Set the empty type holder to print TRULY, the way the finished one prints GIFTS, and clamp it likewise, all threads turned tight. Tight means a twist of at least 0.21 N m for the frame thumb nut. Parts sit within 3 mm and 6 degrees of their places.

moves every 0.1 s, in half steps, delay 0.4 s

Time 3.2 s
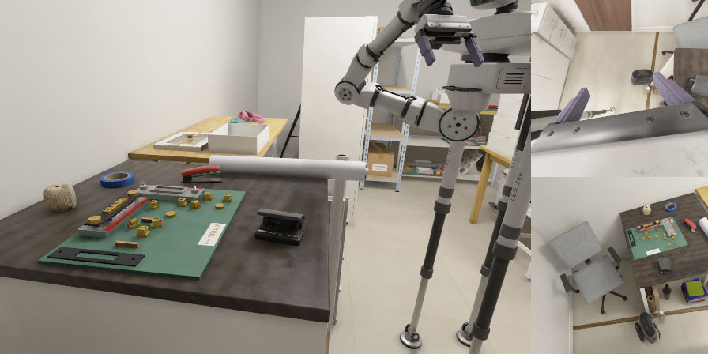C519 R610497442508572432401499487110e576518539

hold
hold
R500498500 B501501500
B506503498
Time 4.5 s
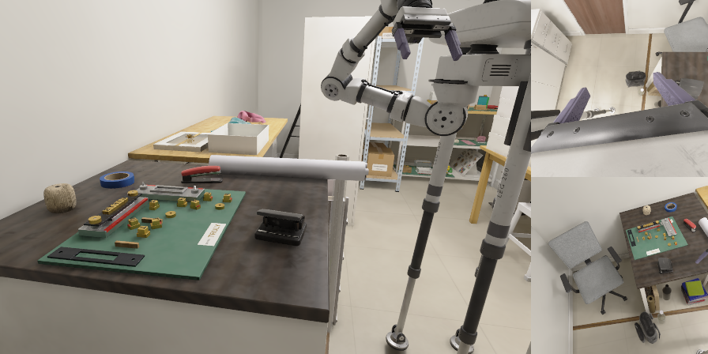C519 R588496436505572431400499492110e558516536

B561528480
B558526480
B554524482
B547521484
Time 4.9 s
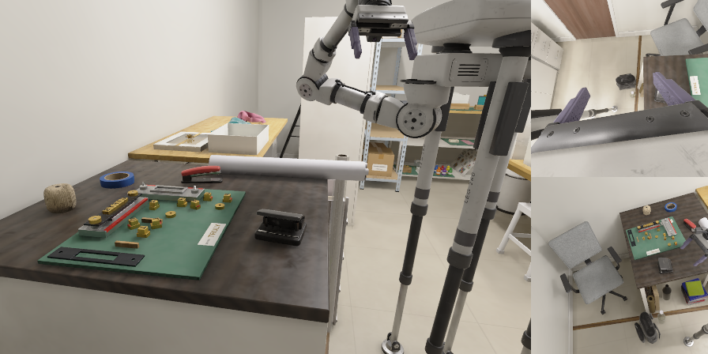C519 R559496430500572431400499498110e535516531

B539518487
B530514489
B521510493
B511505496
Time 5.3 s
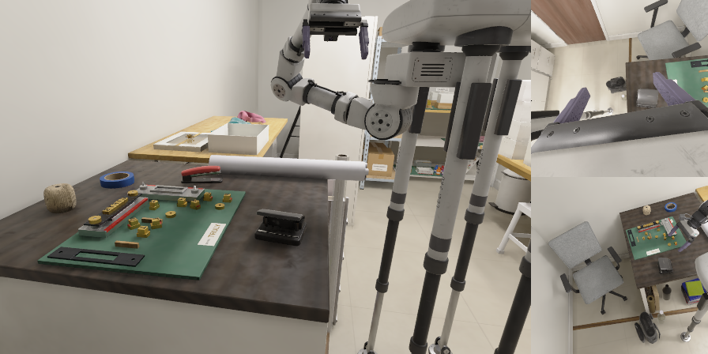C519 R533496427497573431400499504110e515516529

hold
hold
hold
hold
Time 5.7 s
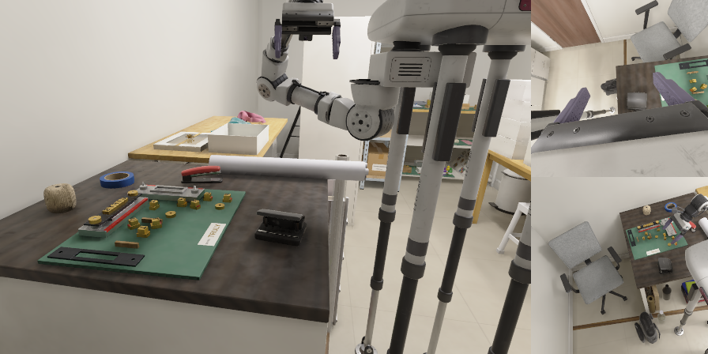C519 R521496425495573431400499506110e506516528

hold
hold
R500500500
R492500496
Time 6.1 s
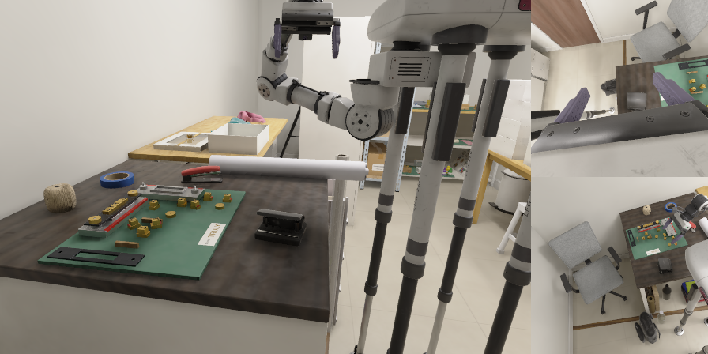C519 R522496426495572431400499506110e506516528

R482500491
R468500483503502500500
R451500475506502501500
R430500469507502499500
R411502465507502499460
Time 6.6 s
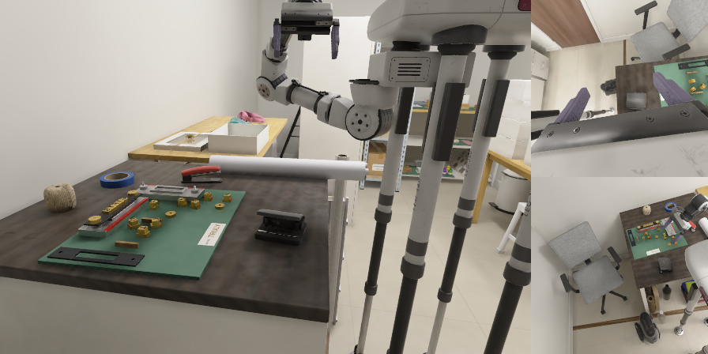C519 R521496425495572431400499506110e506516528

R391506463510504500460
R379514463510504500460
R371530469510506500460e471504456
R367546475513506500460
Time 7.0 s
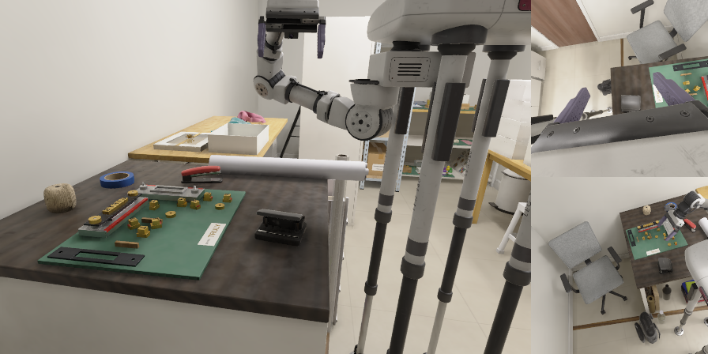C519 R509496420495575434400500507110e502513522

R367568483513504500460
R369584492511504501469
R372600502510506500500
R376608510512506498500
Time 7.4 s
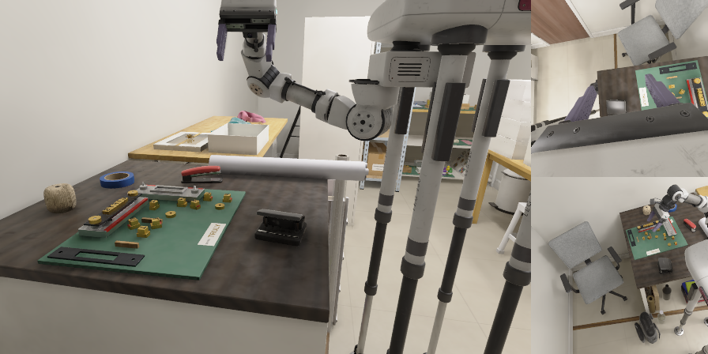C519 R484500412494580440400500510070e497513513

R382614514513504500500
R390616521511504501500
R406616528510504500500e490550490
R423614530509504498500e493552495
